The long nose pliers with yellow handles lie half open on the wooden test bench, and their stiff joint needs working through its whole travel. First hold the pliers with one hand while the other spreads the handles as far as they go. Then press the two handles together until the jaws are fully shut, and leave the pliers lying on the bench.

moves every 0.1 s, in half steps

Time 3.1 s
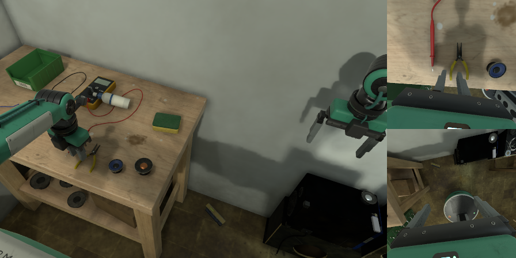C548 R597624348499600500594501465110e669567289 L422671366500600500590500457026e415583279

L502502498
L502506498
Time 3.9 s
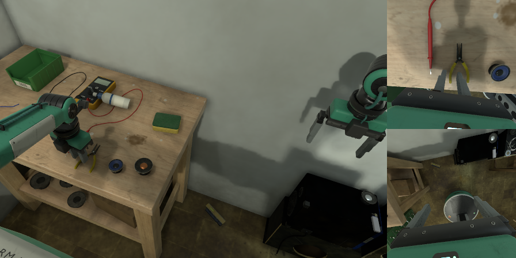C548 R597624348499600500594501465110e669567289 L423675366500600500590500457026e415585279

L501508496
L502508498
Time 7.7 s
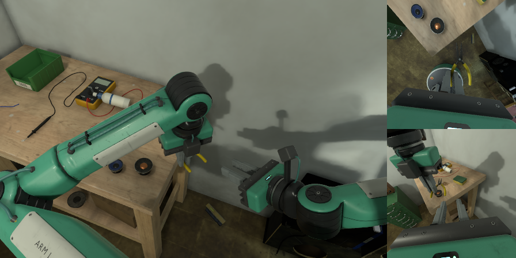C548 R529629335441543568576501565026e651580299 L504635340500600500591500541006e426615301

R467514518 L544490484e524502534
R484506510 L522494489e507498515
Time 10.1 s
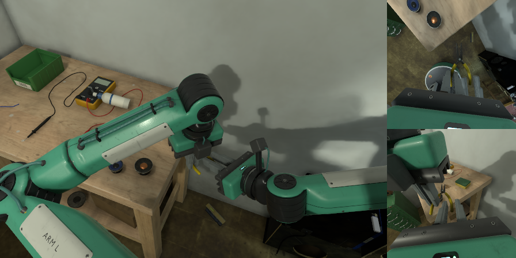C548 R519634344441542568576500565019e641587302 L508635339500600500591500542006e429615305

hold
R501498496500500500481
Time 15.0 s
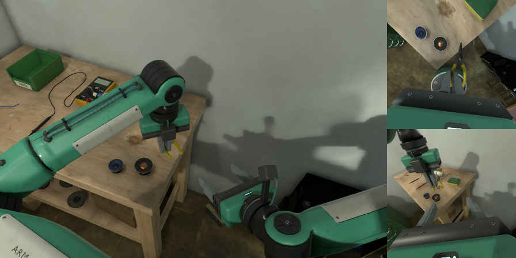C548 R523627328460543581590500544083e635593303 L487638352501600500595499530006e419601291

R517482466500500500527 L380522523500540502500
R513486477 L379522525500542502500
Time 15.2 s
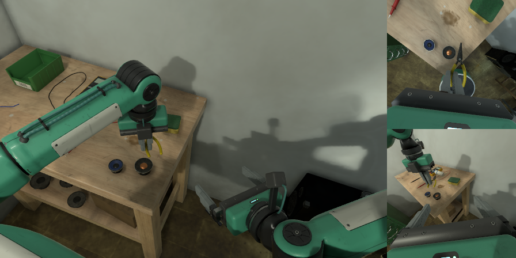C548 R525625324460543581590500544110e636592303 L474641355500600500599500516006e415594284

R510492488 L379522525502540502500
R505496493 L377522525502540502500e489468459
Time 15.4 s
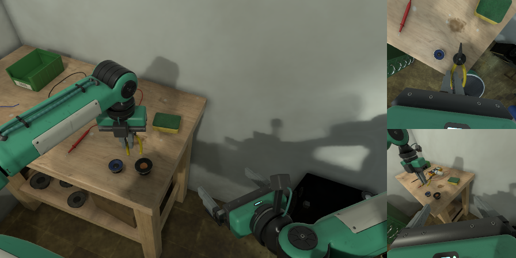C548 R526624323460543581590500544110e636591303 L461644358500600500600500501006e414588278

L380524523502540502500e494480473
L382528522500542500500
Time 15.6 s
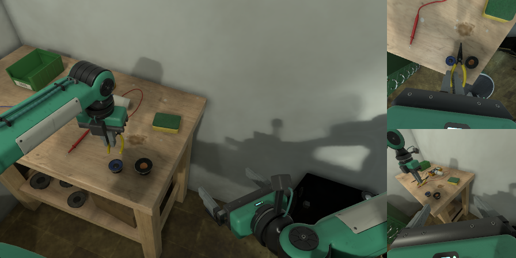C548 R526624323460543581590500544110e636591303 L449646361500600500599500487006e413586274

L388546521500542502500
L400562520502538502500
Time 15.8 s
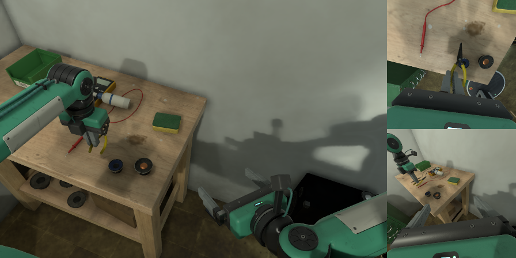C548 R526624323460543581590500544110e636591303 L436651363501600500596499472006e413584273

L423580515502528502500
L445590512500518502500
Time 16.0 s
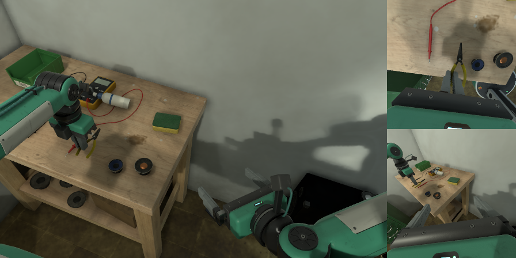C548 R526624323460543581590500544110e636591303 L427659365501600500592500462006e413585274

L469590507500510502500
L488576503500504500500
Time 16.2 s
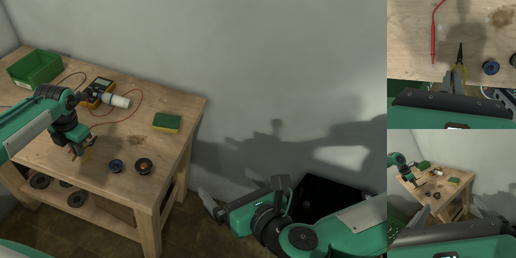C548 R526625323460543581590500544110e636591303 L423669366500600500591500458006e413587277

L498556498
L502534498
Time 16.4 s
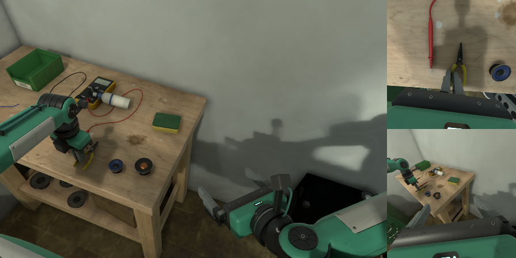C548 R526625323460543581590500544110e636591303 L422676366500600500591500458006e414589278

L503516497
hold
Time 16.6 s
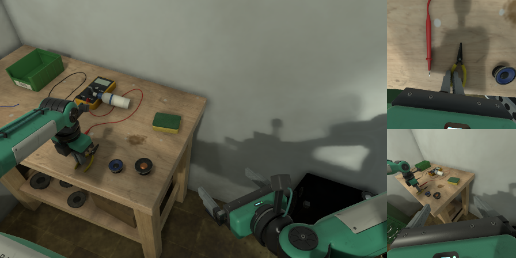C548 R526624323460543581590500544110e636591303 L422678366500600500591500458006e414590279

hold
R500498498 L502498498500500500513
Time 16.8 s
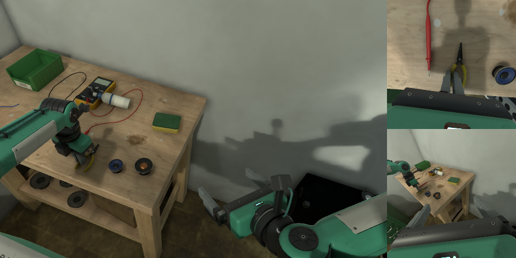C548 R526624323460543581590500544110e636591303 L422678366500600500591500458006e414590279

hold
L502498498
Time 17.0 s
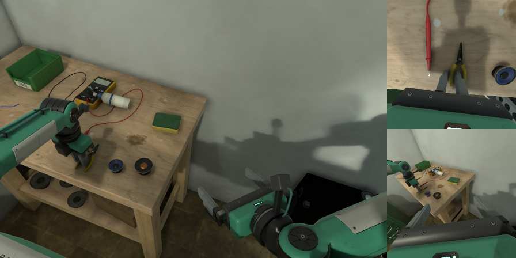C548 R526624323460543581590500544110e636591303 L422678366500600500591500458019e414590279

hold
L502492498
L502482498
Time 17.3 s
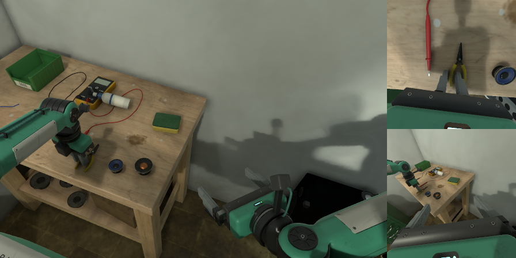C548 R526624323460543581590500544110e636591303 L422678366500600500591500458019e414590279

L502464498
L502448498
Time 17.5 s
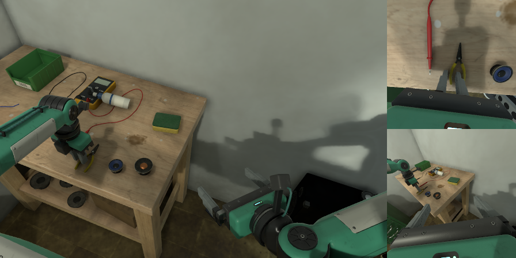C548 R526624323460543581590500544110e636591303 L422674366500600500591500458019e414589278

L502434498500500500540
L502422498500500500540
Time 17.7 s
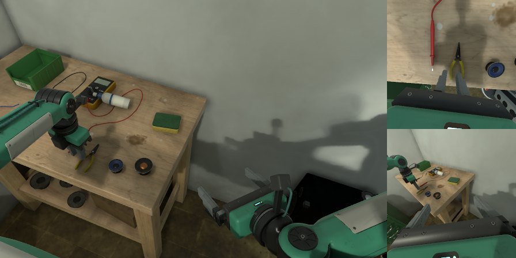C548 R526624323460543581590500544110e636591303 L423668366500600500591500458034e413587277

L500420498500500500540
L502426498500500500540
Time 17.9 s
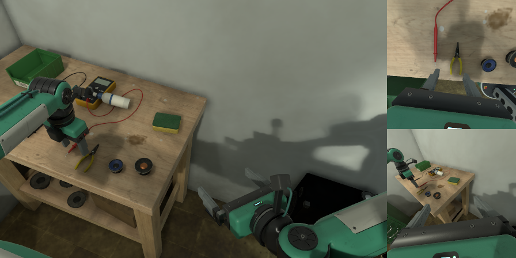C548 R526624323460543581590500544110e636591303 L422660366500600500591500458067e413585275

L502442498500500500540
L500458498500500500521
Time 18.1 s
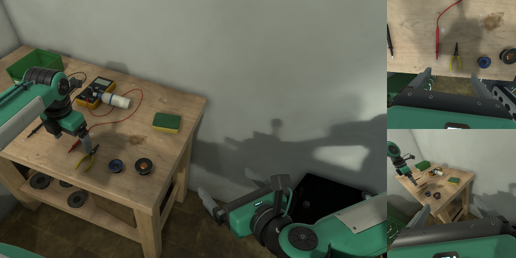C548 R526624323460543581590500544110e636591303 L423654366500600500591500458108e413585274

L499474496
L501486496
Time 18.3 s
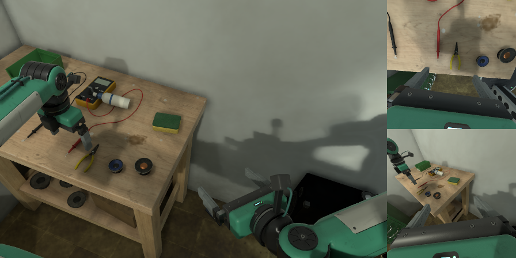C548 R526624323460543581590500544110e636591303 L422651366500600500591500458110e413584274

L502494498
hold
